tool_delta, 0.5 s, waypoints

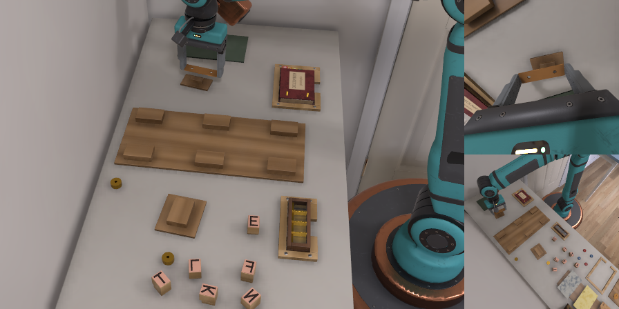R -52 854 1074, 0 100 0, -96 0 29, 81. Camera 906, 2 73 68, 100 -2 0

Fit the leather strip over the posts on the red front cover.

R493355478500500485490
